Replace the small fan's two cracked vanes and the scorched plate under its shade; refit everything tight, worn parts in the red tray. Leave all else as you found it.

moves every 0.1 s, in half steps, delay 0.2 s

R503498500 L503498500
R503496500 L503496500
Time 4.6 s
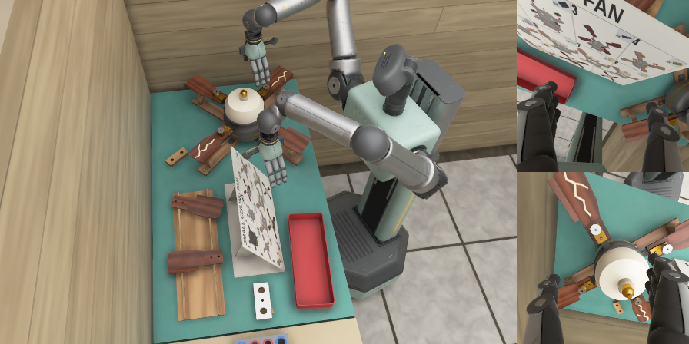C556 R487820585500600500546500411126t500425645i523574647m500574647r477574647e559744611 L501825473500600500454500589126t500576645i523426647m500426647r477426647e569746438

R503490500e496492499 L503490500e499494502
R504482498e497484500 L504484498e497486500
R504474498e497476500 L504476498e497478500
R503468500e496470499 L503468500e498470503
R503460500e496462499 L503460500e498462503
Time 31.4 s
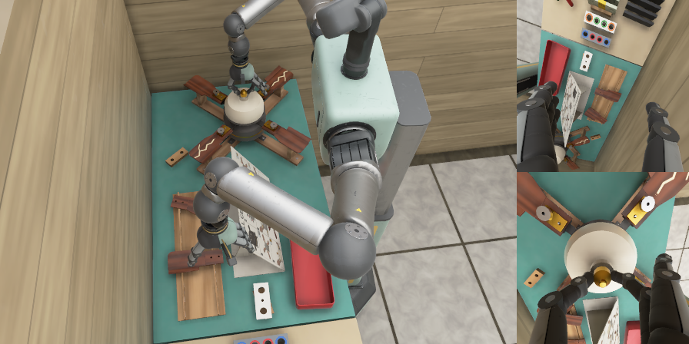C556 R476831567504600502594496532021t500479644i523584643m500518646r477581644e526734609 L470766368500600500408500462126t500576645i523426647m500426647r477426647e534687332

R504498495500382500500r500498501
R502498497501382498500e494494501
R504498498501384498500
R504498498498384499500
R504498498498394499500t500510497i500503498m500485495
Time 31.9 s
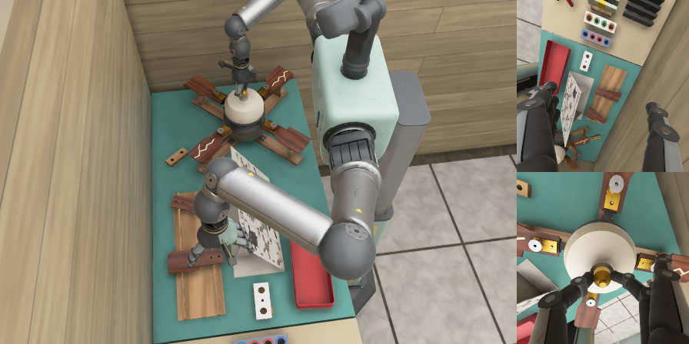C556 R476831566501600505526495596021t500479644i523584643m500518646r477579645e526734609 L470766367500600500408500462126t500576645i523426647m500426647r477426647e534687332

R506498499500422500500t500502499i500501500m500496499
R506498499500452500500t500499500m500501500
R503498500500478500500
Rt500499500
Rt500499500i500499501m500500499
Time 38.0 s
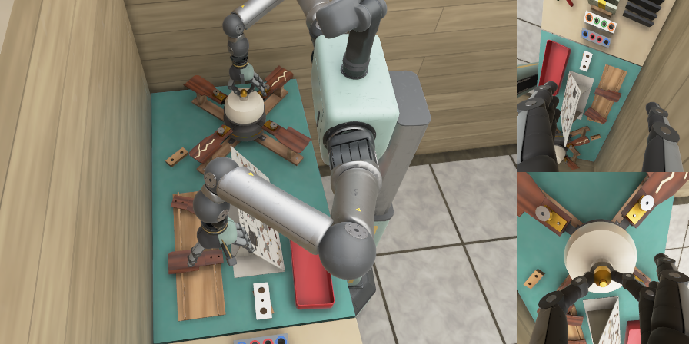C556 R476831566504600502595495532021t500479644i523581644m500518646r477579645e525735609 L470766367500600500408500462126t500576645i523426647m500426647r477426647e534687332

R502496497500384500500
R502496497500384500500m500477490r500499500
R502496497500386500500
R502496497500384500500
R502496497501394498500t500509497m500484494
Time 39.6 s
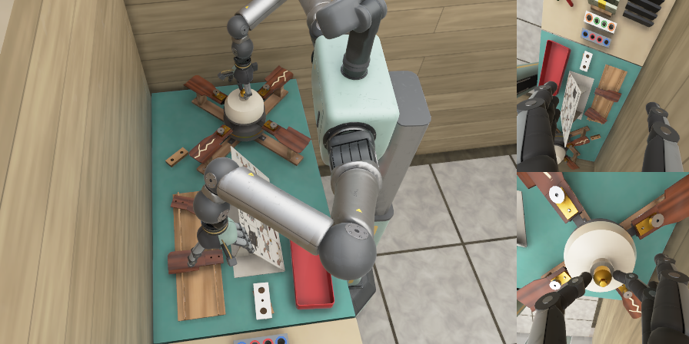C556 R476830566498600504473495596031t500474645i523583643m500523647r477580644e528734609 L470766367500600500408500462126t500576645i523426647m500426647r477426647e534687332

R502498501500616500500i500512490r500515490
R503500500500616500500i500508493r500511492
R501500498502616501500i500506495r500507495
R503500500502616501500
R503498500500616500500
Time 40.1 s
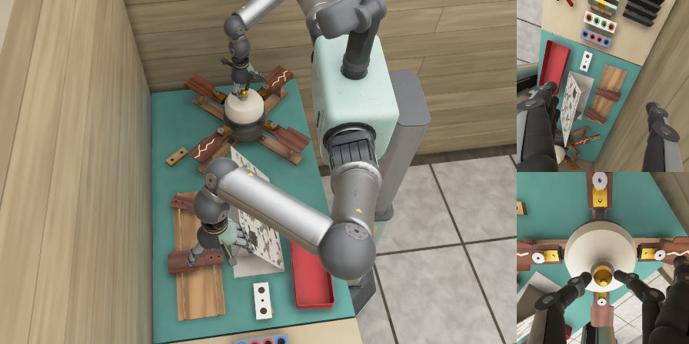C556 R476831566503600503572495569032t500474645i523601630m500524647r477601631e525735609 L470766367500600500408500462126t500576645i523426647m500426647r477426647e534687332

R503498500499616502500r500501499e502494501
R501498498500616503500
R503498500502614501500
R503500500500616500500
R503500500500618500500
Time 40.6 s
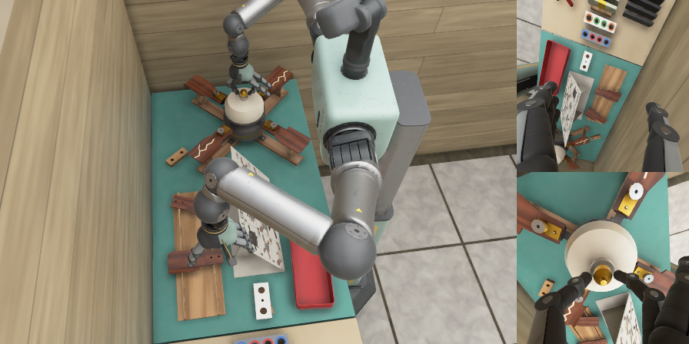C556 R476830566504600499598496479032t500474645i523603629m500524647r477603629e526734609 L470766367500600500408500462126t500576645i523426647m500426647r477426647e534687332

R503498500500614500500
R503498500499616502500
R501498498500616503500
R503498500500618500500
R503498500500614500500
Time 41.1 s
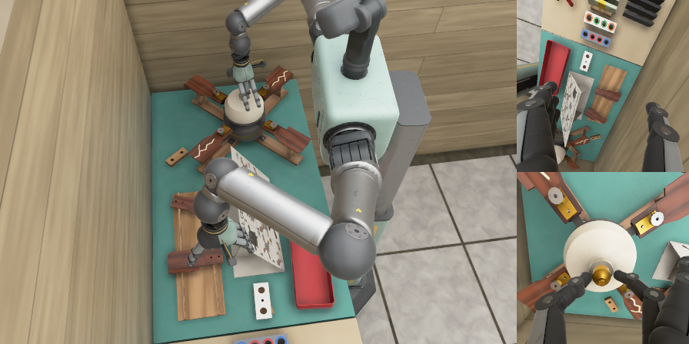C556 R476831566501600496516496401032t500474645i523603629m500524647r477603629e530733610 L470766367500600500408500462126t500576645i523426647m500426647r477426647e534687332

R503500500500616500500
R500500500502616501500
R500498500500614503500
R503498500499606502500t500502500m500497500
R503498500500580500500t500505500m500495500
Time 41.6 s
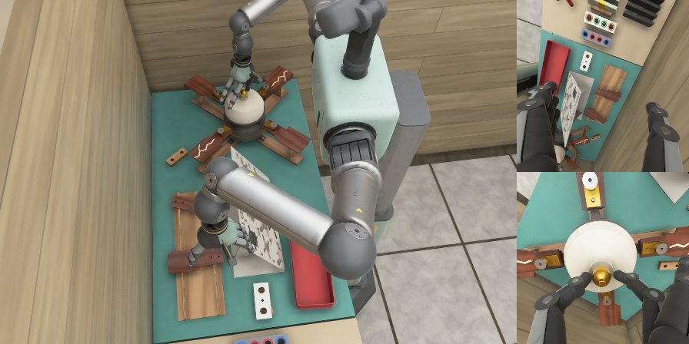C556 R476831566497600497428496431032t500474645i523603629m500524647r477603629e532733610 L470766367500600500408500462126t500576645i523426647m500426647r477426647e534687332

R503498500500548500500m500495500
R503498500500522500500t500504500m500495500
Rt500501500m500498500
Rt500505498i500498502m500491497r500498502
Rt500511496i500494505m500483493r500494505
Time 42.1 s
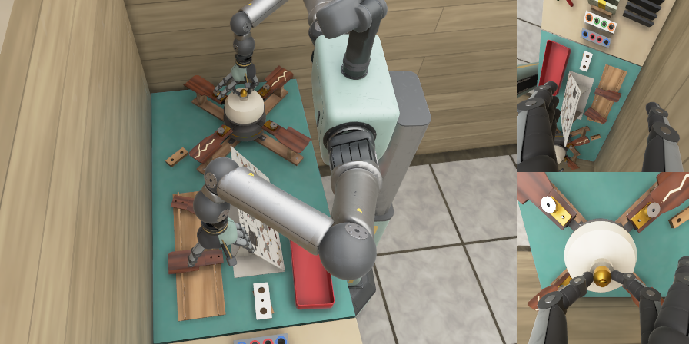C556 R476831566496600499403496476024t500477645i523603629m500519647r477603629e532733610 L470766367500600500408500462126t500576645i523426647m500426647r477426647e534687332

R501500498500486500500t500516494m500477490
R501498498500446500500i500494505r500494505
R501496498500410500500t500516494i500494505m500478490r500494505
R501496498500394500500i500494505r500494505
R501496498500390500500i500493505r500493505
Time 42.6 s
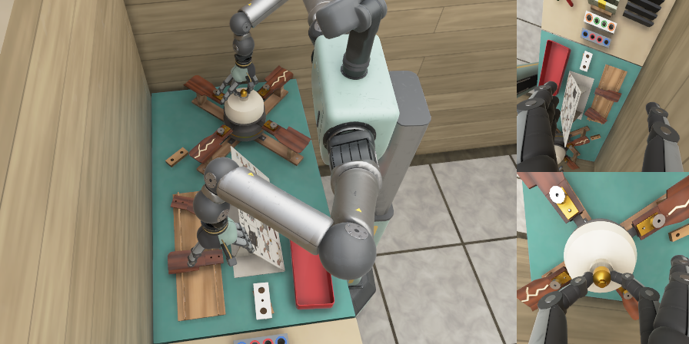C556 R476831566497600497418496443020t500478644i523596635m500517646r477596635e532733610 L470766367500600500408500462126t500576645i523426647m500426647r477426647e534687332

R501496498500390500500
R501496498500390500500
R501496498500390500500i500498501r500497502
R501496498500390500500
R500496497500392500500i500497501
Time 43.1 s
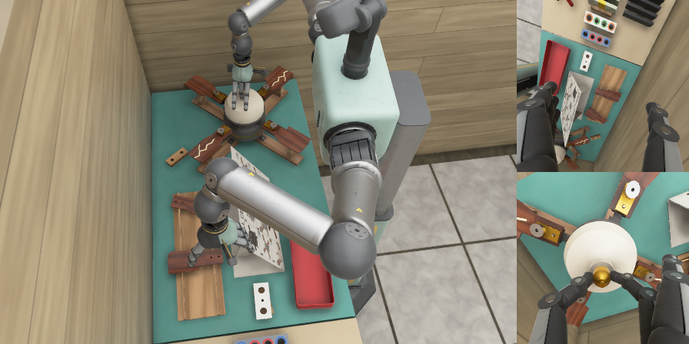C556 R476831566500600495506495400020t500479644i523588640m500517646r477589640e531734610 L470766367500600500408500462126t500576645i523426647m500426647r477426647e534687332

R500496497500392500500i500496502
R501496498500392500500i500495502
R501498498501390498500i500495503
R500498497501390498500i500495502e482504497
R500498497500392500500i500495502
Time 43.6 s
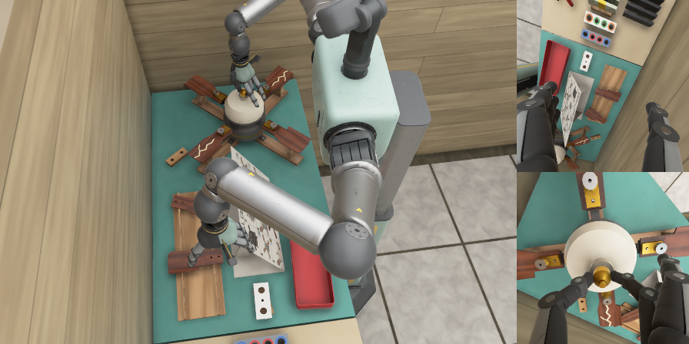C556 R477830566504600498588495452020t500479644i523583643m500517646r477587641e528735609 L470766367500600500408500462126t500576645i523426647m500426647r477426647e534687332

R501498498500392500500
R501498498500390500500
R502496497500390500500
R502496497500390500500
R501496498500390500500
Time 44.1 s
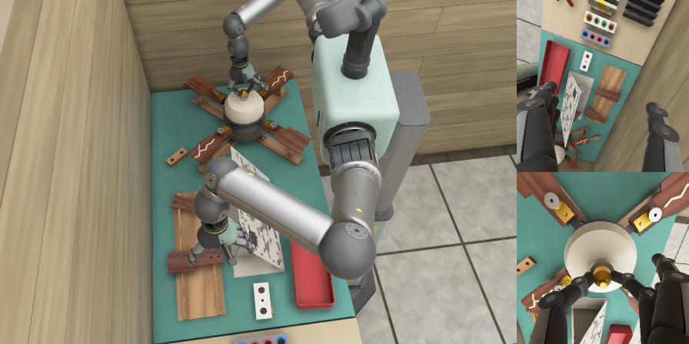C556 R476830566504600502587496549020t500480644i523578645m500517646r477587641e526736609 L470766367500600500408500462126t500576645i523426647m500426647r477426647e534687332

R501496498500392500500
R502494497500392500500
R502494497500400500500
R503494500500424500500
R503496500500454500500
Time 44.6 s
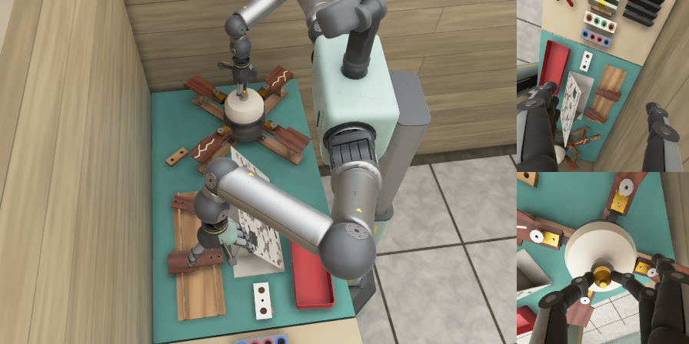C556 R476830566500600505514495599020t500480644i523578645m500517646r477587641e527736609 L470766367500600500408500462126t500576645i523426647m500426647r477426647e534687332

R503496500500478500500
R503498500
hold
hold
R503490500
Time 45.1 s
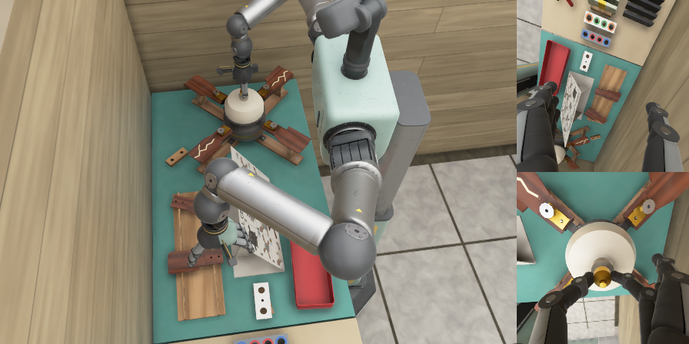C556 R476829566499600504484495599020t500480644i523578645m500517646r477587641e528735609 L470766367500600500408500462126t500576645i523426647m500426647r477426647e534687332

R503480500
R501472498500504500500
R502470497500510500500
R501478491500524500500
R503490485500540500500
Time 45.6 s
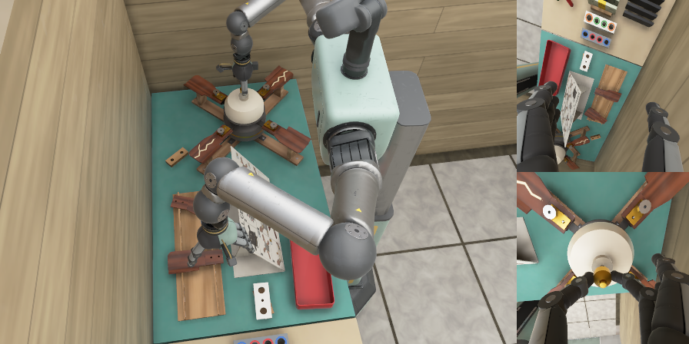C556 R476824566499600504488496599020t500480644i523578645m500517646r477587641e528734609 L470766367500600500408500462126t500576645i523426647m500426647r477426647e534687332

R504498478500554500500e475504494
R505498476500568500500e469496492
R503498475502574501500e470494493
R504498474502578501500e473500493
R507498473500576500500e473498493
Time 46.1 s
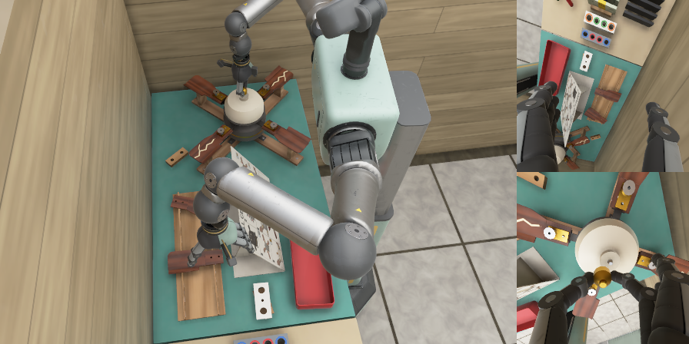C556 R477823561501600504533496594020t500480644i523578645m500517646r477587641e524734608 L470766367500600500408500462126t500576645i523426647m500426647r477426647e534687332

R507498473500578500500
R504498474500578500500
R504498474500578500500e480500493
R504498474499578502500e476484492
R505500472500578503500e480486493
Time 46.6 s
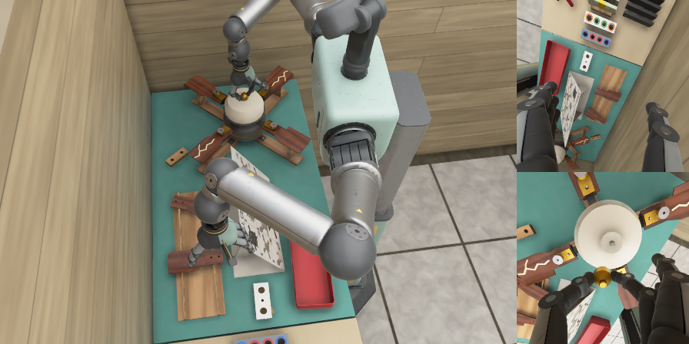C556 R478823553504600502590495542020t500480644i523578645m500517646r477587641e517734606 L470766367500600500408500462126t500576645i523426647m500426647r477426647e534686332

R506498475502578501500e482494494
R507498473500578500500e480490493
R504498474500578500500e482490494
R504498474500576500500
R504498474499578502500
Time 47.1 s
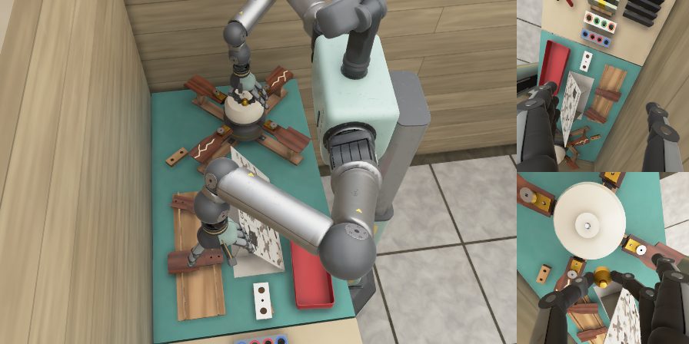C556 R479823545505600499596495471020t500480644i523578645m500517646r477587641e512730604 L470766367500600500408500462126t500576645i523426647m500426647r477426647e534687332

R506498475499578502500
R506500475500578500500
R507502473500578500500
R505512472499578502500
R505526472499578502500e479512488
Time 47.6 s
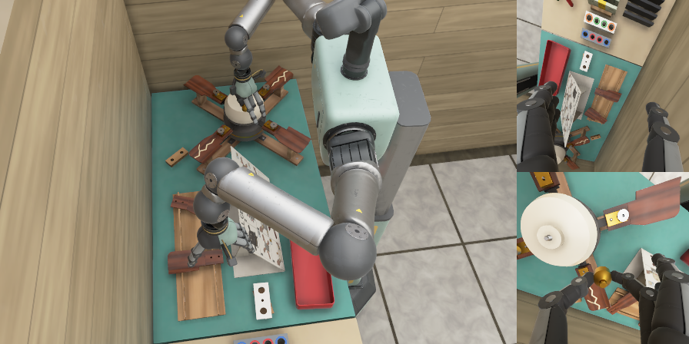C556 R479824538503600496553495415020t500480644i523578645m500517646r477587641e509732603 L470766367500600500408500462126t500576645i523426647m500426647r477426647e534687332

R504546474500578500500e473518486
R504562474500578500500e470528481
R506578475500578500500e469538478
R506584475499576502500e475546477
R506588477499570502500e482556477
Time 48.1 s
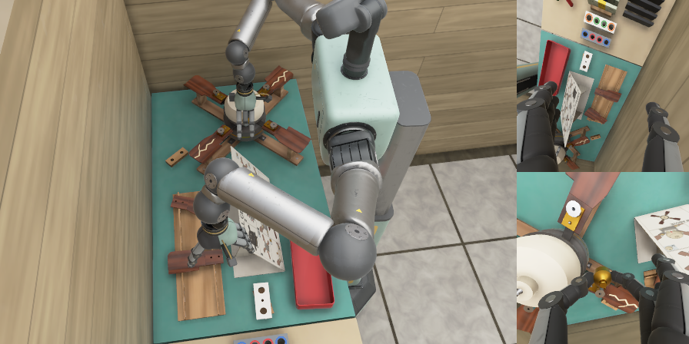C556 R480835531501600495490495401020t500480644i523578645m500517646r477587641e503736599 L470766367500600500408500462126t500576645i523426647m500426647r477426647e534687332

R507588480499562502500
R506588485499546502500
R503586490499530502500
R504588495499516502500
R503584500
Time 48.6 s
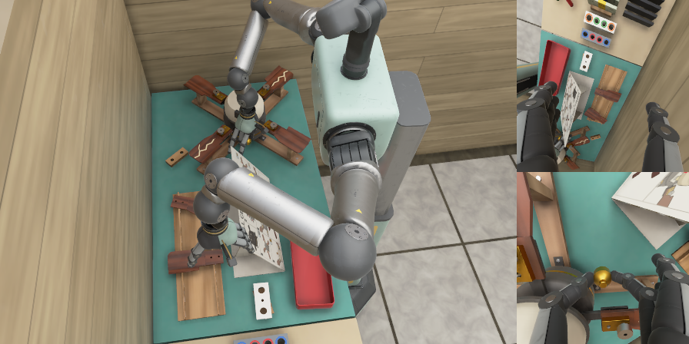C556 R481860526498600496439495421020t500480644i523578645m500517646r477587641e498750593 L470766367500600500408500462126t500576645i523426647m500426647r477426647e534687332

R502572501e492534477
R502562501
R502540501
R503522500500500500500
R503510500
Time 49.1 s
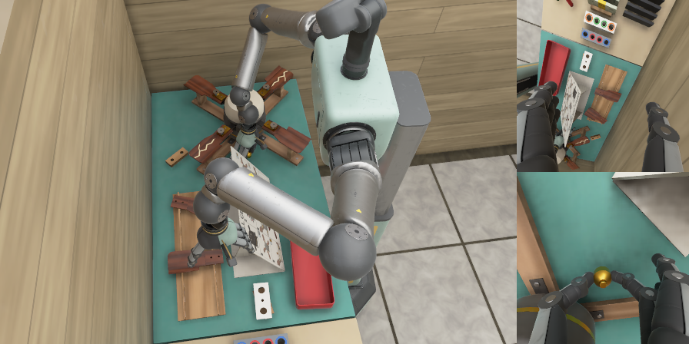C556 R481881526498600495435495424020t500480644i523578645m500517646r477587641e497762587 L470766367500600501408500462126t500576645i523426647m500426647r477426647e534687332

hold
R500498500
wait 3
R502500501502500501500
R503502500502500504500
R503504500502500504500
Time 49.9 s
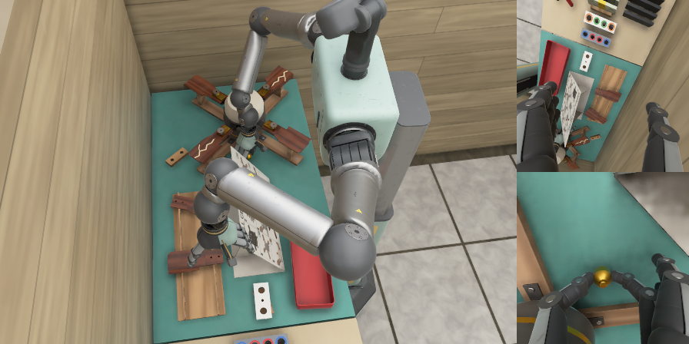C556 R481883526498600496435495424020t500480644i523578645m500517646r477587641e496763586 L470766367500600501408500462126t500576645i523426647m500426647r477426647e534687332

R503504500
R502504501
R503504502
R504504501
R503504500
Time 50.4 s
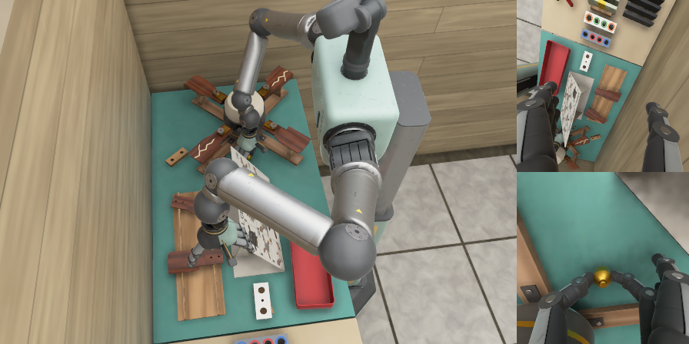C556 R481884525496600497435495424020t500480644i523578645m500517646r477587641e496764586 L470766367500600501408500462126t500576645i523426647m500426647r477426647e534687332

R500504500
R502504501
R502504501
R502504501
R502498501
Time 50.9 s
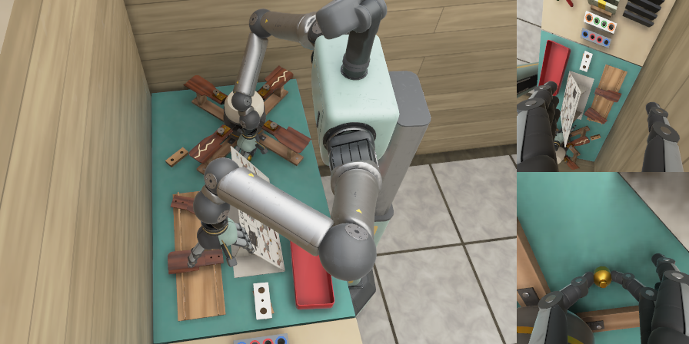C556 R481886525496600497435495424020t500480644i523578645m500517646r477587641e497765585 L470766367500600501408500462126t500576645i523426647m500426647r477426647e534687332

hold
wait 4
Rt500512496m500480492
Rt500505498m500491497
Rt500499500m500500501
Rm500501500
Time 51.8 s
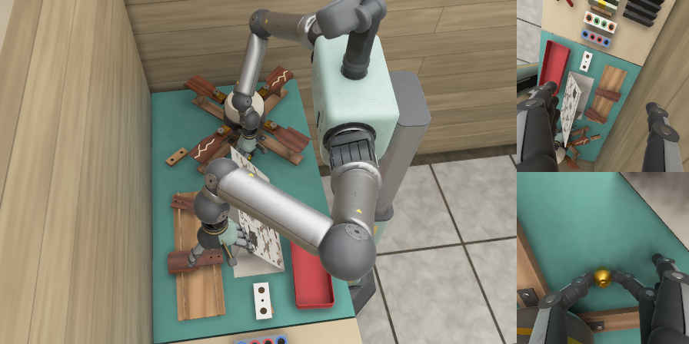C556 R481886526496600497435495424020t500480644i523578645m500517646r477587641e497765585 L470766367500600500408500462126t500576645i523426647m500426647r477426647e534687332

hold
Rt500499500m500500499
Rt500498500m500501499
Rt500494500i500506497m500506499r500504498
Rt500493501i500513493m500507500r500508494
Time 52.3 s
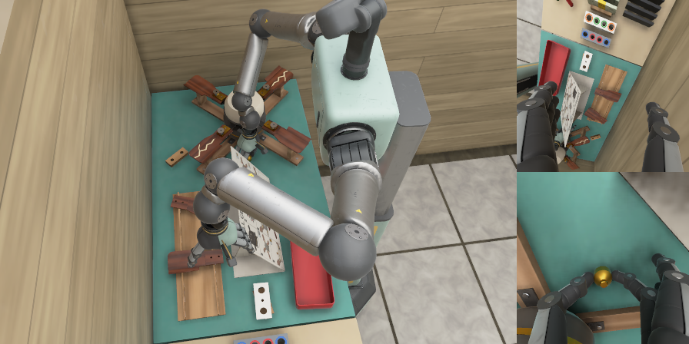C556 R481886526496600497435495424025t500478644i523578645m500520647r477587641e497765585 L470766367500600501408500462126t500576645i523426647m500426647r477426647e534687332

Rt500492500i500514492m500505500r500507495
Rt500494501i500513492r500511491
Ri500511492r500511491
Ri500509494
Ri500507495
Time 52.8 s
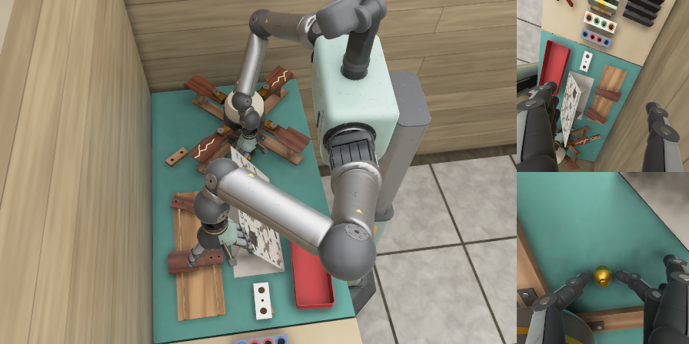C556 R481886526496600497435495424038t500471644i523592637m500526646r477592638e497765585 L470766367500600501408500462126t500576645i523426647m500426647r477426647e534687332

Ri500504497r500506495
Ri500502498
R502492501
R502484501
R501466498t500502500i500502498
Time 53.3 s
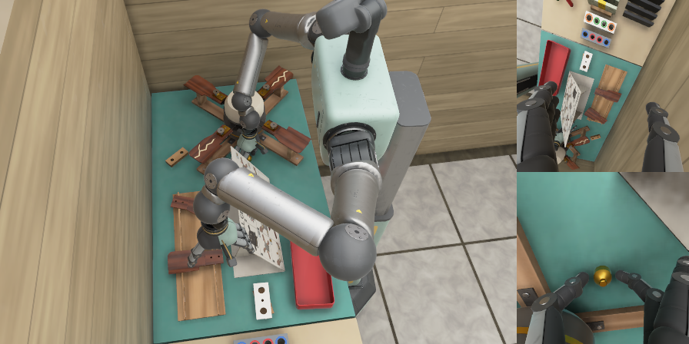C556 R481885525496600497435495424039t500470645i523602630m500527646r477600631e497765585 L470766367500600501408500462126t500576645i523426647m500426647r477426647e534687332

R501450498t500503500i500503497
R500432500
R502420501
R503412500
R503410500t500501500e495456514
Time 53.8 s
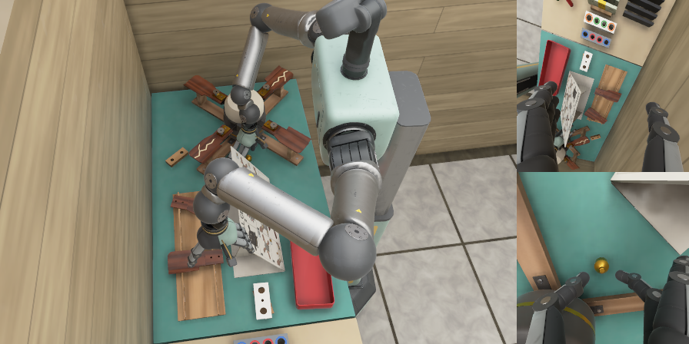C556 R481873525496600497435495424038t500471645i523600631m500527646r477602629e498758590 L470766367500600500408500462126t500576645i523426647m500426647r477426647e534687332

R501412506e496454512
R501412513501502498500t500499500m500501501
R499412529501506498500t500495500m500505501
R496412546501508498500t500492500m500508500
R494416570501512498500
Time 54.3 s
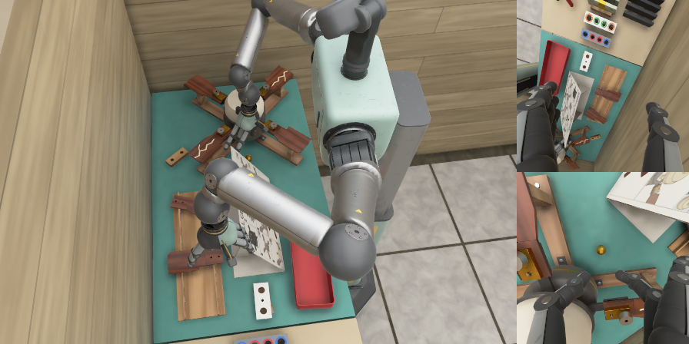C556 R481851527496600497435495424037t500472645i523600631m500527646r477602629e499748594 L470766367500600501408500462126t500576645i523426647m500426647r477426647e534687332

R493422589501514498500t500495500
R492438600500516497500m500502500
R490452606500516497500
R491472595501514498500
R492486576501512498500
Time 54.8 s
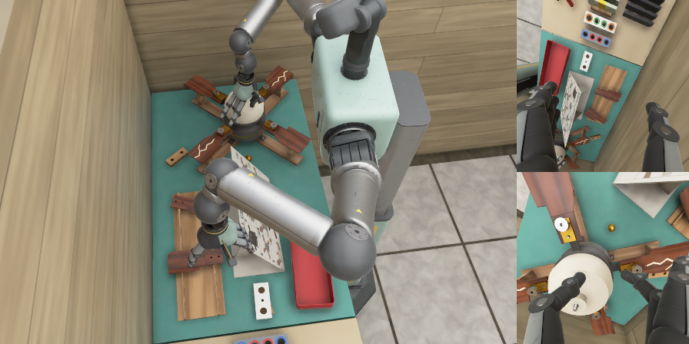C556 R479829546497600498427496432052t500464645i523600631m500534646r477603629e518735606 L470766367500600501408500462126t500576645i523426647m500426647r477426647e534687332

R494496553501510498500
R497498532
R499500514
hold
hold
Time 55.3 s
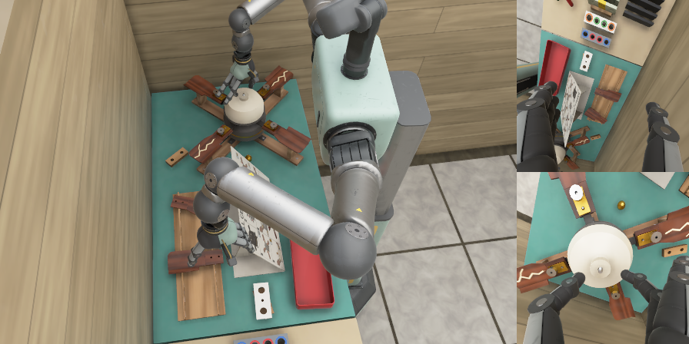C556 R476825565498600498421497439053t500464645i523600631m500535647r477603629e532731610 L470766367500600500408500462126t500576645i523426647m500426647r477426647e534687332

R504514501
R503530502
R502538501
R501534498t500502500i500502498m500498500
R503526500t500505500m500495500
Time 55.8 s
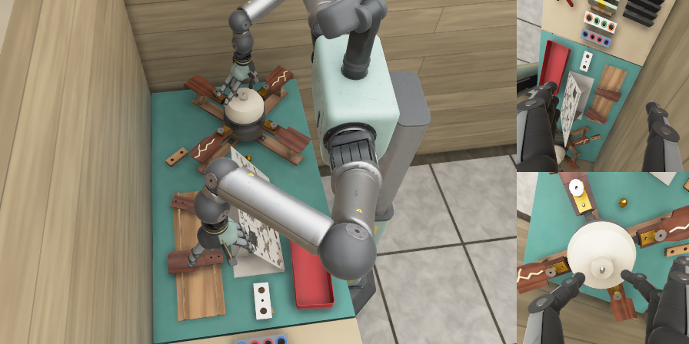C556 R476830566498600498421497439053t500464645i523600631m500535647r477603629e531733610 L470766367500600500408500462126t500576645i523426647m500426647r477426647e534687332

R503518500t500509500m500492500
R503508500t500511500m500489500
R503502500t500503499m500496499
Rt500510497i500501499m500486496r500498502
Rt500518494i500498502m500475491r500495504
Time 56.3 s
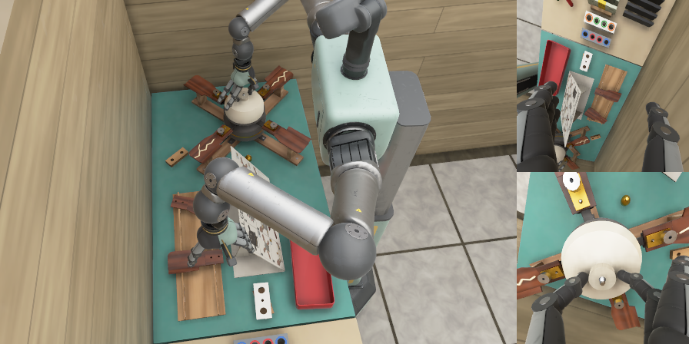C556 R476836566498600498421497439039t500471645i523600632m500527647r477603629e529734610 L470766367500600500408500462126t500576645i523426647m500426647r477426647e534687332

Rt500522492i500495504m500469487r500492507
Rt500521493i500494505
Ri500494505r500494505
R503494500i500495504r500494505
R501490498
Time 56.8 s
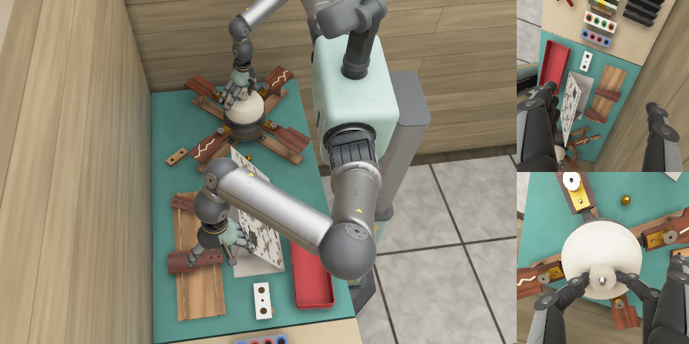C556 R476836566498600499421497439031t500474644i523595636m500523646r477596635e529734610 L470766367500600500408500462126t500576645i523426647m500426647r477426647e534687332

R500486500
R502482501i500499501r500497502
R503478500
R504476498
R504474498
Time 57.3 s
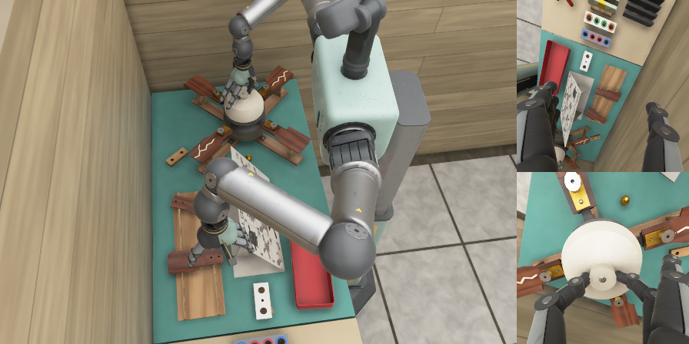C556 R476833566498600498421497439031t500475644i523590639m500523646r477590639e530733610 L470766367500600500408500462126t500576645i523426647m500426647r477426647e534687332

R501474498500502500500
R500476500
R501476498
R503476500
R503474500
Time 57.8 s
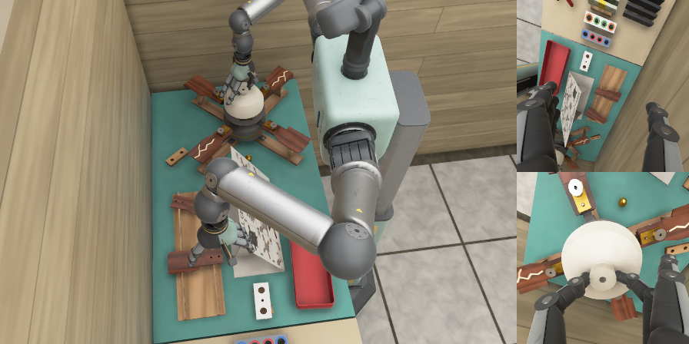C556 R476827566498600498420497440031t500475644i523588641m500523646r477588641e532732610 L470766367500600500408500462126t500576645i523426647m500426647r477426647e534687332

R496460499
R488446499
R487454501
R488468499
R490478497e487490498 Le497500500
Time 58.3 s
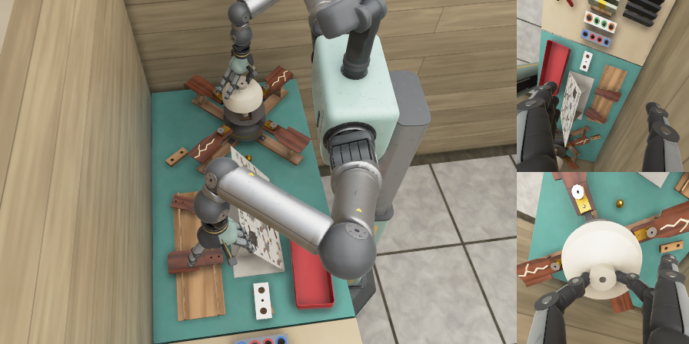C556 R475817566497600498420497440031t500475644i523588641m500523646r477588641e532730610 L470766367500600500408500462126t500576645i523426647m500426647r477426647e534687332

R490478500e488486499
R489476502e487482498 Le497500500
R493478500e490482497
R487474498e486480495
R484474496e482478494
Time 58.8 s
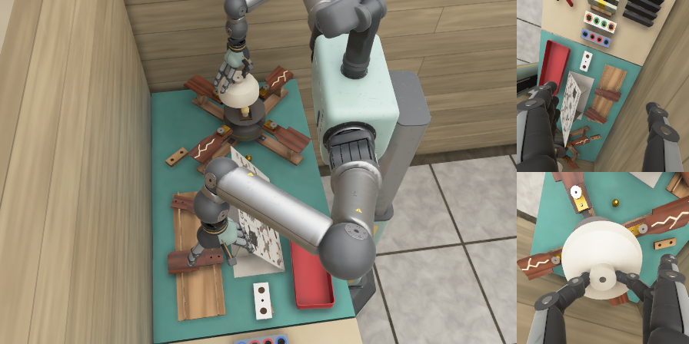C556 R472811566498600498420497440031t500475644i523588641m500523646r477588641e530727610 L470766367500600500408500462126t500576645i523426647m500426647r477426647e534687332

R473480490500498500500e467474491
R454488485e449472485
R434496482502498501500e430468477
R415500481502496501500e417466468
R406508484500496500500e412468459
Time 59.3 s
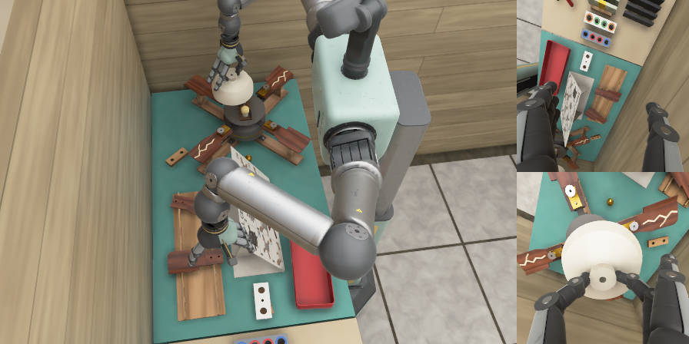C556 R465807564498600498421497439031t500475644i523588641m500523646r477588641e523722608 L470766367500600500408500462126t500576645i523426647m500426647r477426647e534687332

R404522490500496500500e413478453
R402540499499496502500e416492449
R404556507500496503500
R405570515500496503500
R409580521502496501500
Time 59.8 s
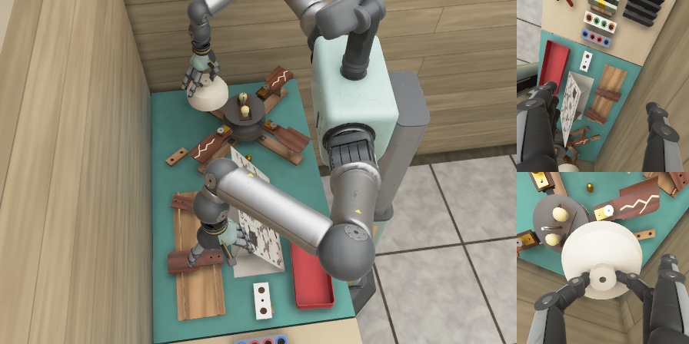C556 R436814561498600498423497436031t500475644i523588641m500523646r477588641e496716594 L470766367500600500408500462126t500576645i523426647m500426647r477426647e534687332

R415584525502496501500
R431584524500496503500
R453584518e459570454
R473586513e468574459
R490586510
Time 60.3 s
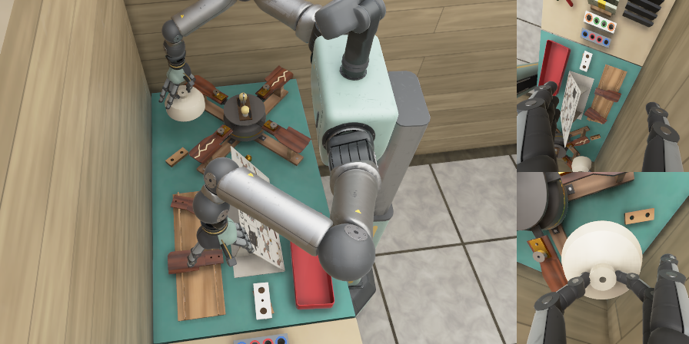C556 R413837566498600498426498433031t500475644i523588641m500523646r477588641e479729578 L469766367500600500408500462126t500576645i523426647m500426647r477426647e534687332

R501582506
R504576501
R503564500500498500500
R503548500
R502528501
